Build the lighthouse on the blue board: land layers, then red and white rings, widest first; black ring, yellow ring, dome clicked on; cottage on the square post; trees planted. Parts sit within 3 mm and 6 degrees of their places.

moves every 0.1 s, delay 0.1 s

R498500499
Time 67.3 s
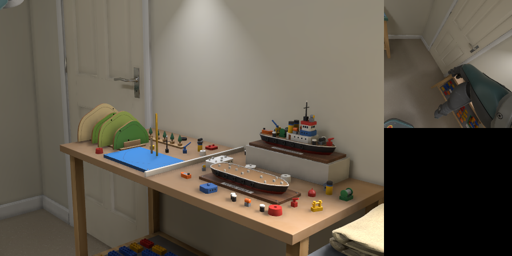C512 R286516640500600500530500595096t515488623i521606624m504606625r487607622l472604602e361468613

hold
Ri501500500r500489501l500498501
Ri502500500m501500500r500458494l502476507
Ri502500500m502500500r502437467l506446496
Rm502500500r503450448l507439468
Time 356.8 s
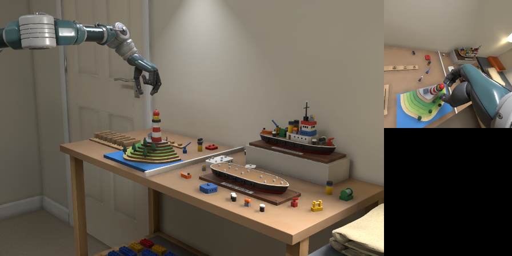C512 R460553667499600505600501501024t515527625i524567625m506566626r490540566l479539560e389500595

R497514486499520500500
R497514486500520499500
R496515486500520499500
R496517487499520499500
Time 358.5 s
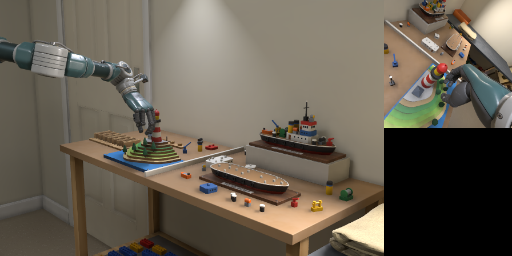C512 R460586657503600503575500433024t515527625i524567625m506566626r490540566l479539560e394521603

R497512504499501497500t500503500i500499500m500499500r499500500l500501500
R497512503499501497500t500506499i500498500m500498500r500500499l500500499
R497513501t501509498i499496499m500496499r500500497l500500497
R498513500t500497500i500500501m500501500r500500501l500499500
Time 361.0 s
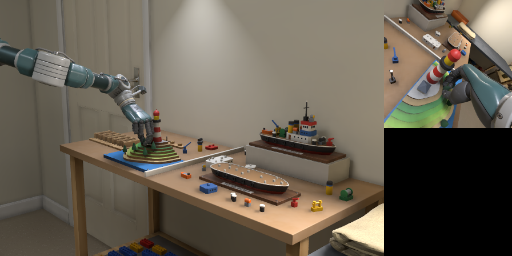C512 R459596658507600501573495432007t515536624i524558625m505559625r490540559l479539553e394528606

R501499499502500506500
R501499499503500506500r499501499l500501499
R500499499502500505500
hold
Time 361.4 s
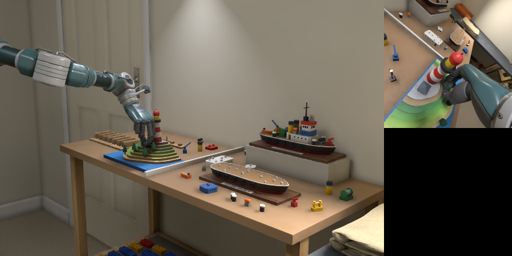C512 R460596658499600504573503432007t515536624i524558625m505559625r490541557l478541552e394528606

Rr500501499l500501499
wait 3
R499498500
R499498500500500502500
R500499500499500503500
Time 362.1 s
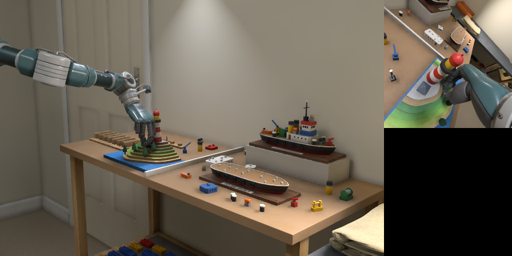C512 R460596658498600504573504432007t515536624i524558625m505559625r490542556l478542551e394528606

R500499500
R499499500499500501500
R499498499500500501500
hold
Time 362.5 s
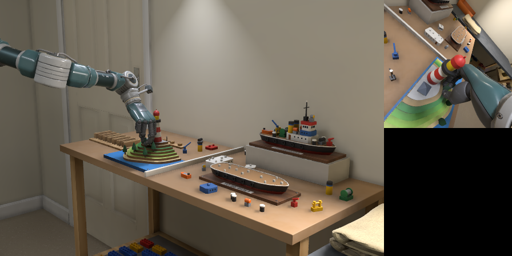C512 R460596658495600503573506432007t515536624i524558625m505559625r490542556l478542551e394529608

hold
R498499500
hold
hold
Rt500513495m500492496r500501499
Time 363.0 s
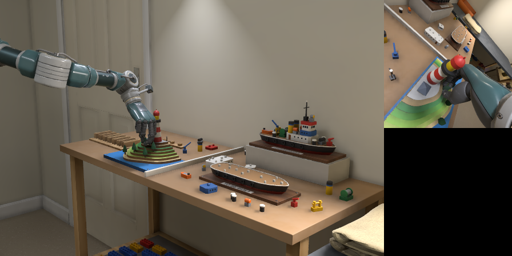C512 R460596658494600503573507432007t515536624i524558625m505559625r490542556l478542551e394529608

hold
Rt500507498i499497499m500496498
Rt501500500i500501500m500500501r500499501
Rt500499500m500501500
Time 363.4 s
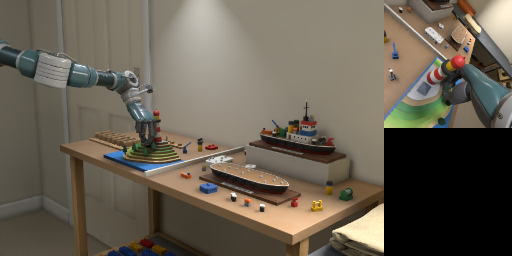C512 R460596658494600503573507432008t515536624i523558625m506559625r490543556l478542551e394529608

Rt500499500i500502500m500502500
Rt500498500i500502500m500502499
Rt500498500i500503500m500503500
Rt500496500i500504500m500504500
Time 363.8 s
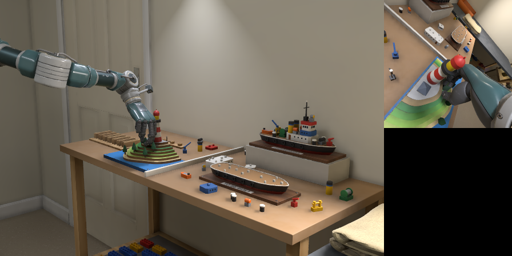C512 R460596658494600503573507432013t515533624i524561625m506561625r490542556l478542551e394529608

Ri500502500m500503500r500499502l500499501
Ri500501500r500499504l501498505
Rm501500500l500499504
Rt500499500i500501500r500499506l501498504
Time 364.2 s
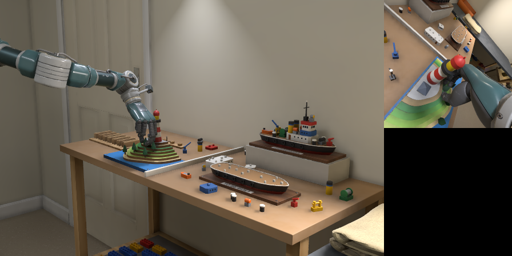C512 R460596658494600503573507432019t515530624i524564625m506565625r490541559l478540554e394529608

Rl501498503
R499498500r500500504l501499503
Rr500500502
R499495500r500500502l500500502
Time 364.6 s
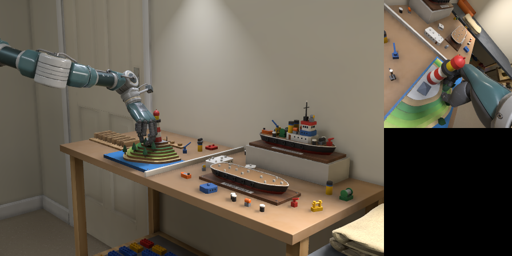C512 R460595658494600503573507432020t515529624i524564625m507565625r490540565l479539558e394529608

R498491499
R498483499l500500501
R498477500
R499476501
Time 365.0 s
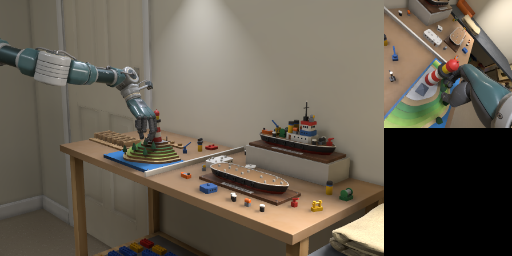C512 R460591658494600503573506432020t515529624i524564625m507565625r490540566l479539559e395527607

R499480500
R499488500
R498494500
hold
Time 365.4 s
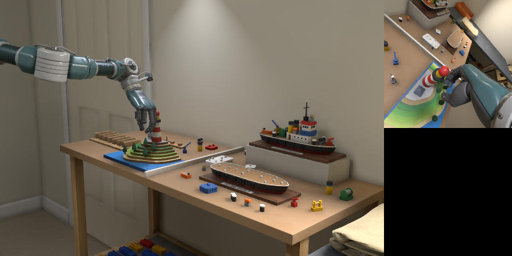C512 R460584658494600503573506432020t515529624i524564625m507565625r490540566l479539559e395525606

hold
hold
R496494496500501499500t500494500i500506500m500506500
R493486492500501498500t500488500i500511500m500511500
R488474486501502497500t500484500i500516500m500516500
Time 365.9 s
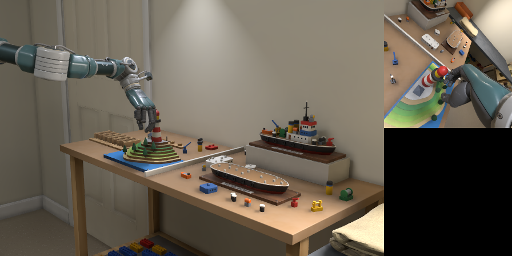C512 R459583657495600503573506432026t515526624i524568625m507568625r490540566l479539559e395524605

R483465482502502496500
R480460478502503495500
R478460476501503495500e481440478
R478464476501503496500
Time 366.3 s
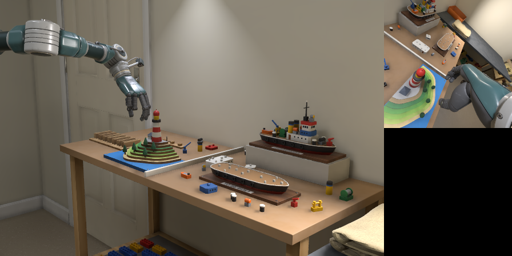C512 R453569649501600505571503429054t515513624i524581625m507581626r490540566l479539559e391505597

R480471478501502496500
R486482484501502498500
R491491491501501499500
hold
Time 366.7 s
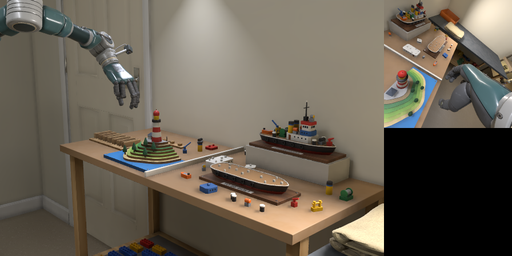C512 R446559641506600506569500427055t515512624i524582625m507582626r490540566l479539559e383486590

R498499499
hold
hold
hold
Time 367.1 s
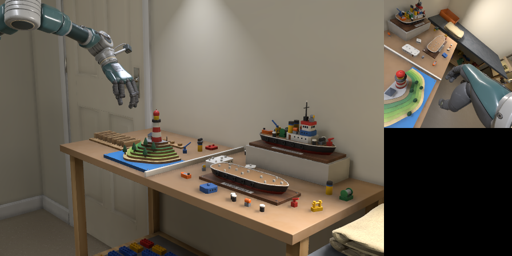C512 R446559641506600507569500427055t515512624i524582625m507582626r490540566l479539559e381485590

hold
hold
hold
hold
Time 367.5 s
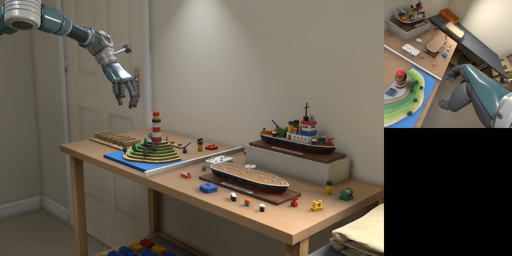C512 R446559641506600507569500427055t515512624i524582625m507582626r490540566l479539559e382485590

hold
hold
hold
hold
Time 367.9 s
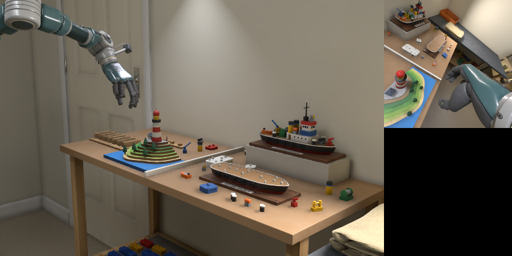C512 R446559641506600507569500427055t515512624i524582625m507582626r490540566l479539559e382485590

done
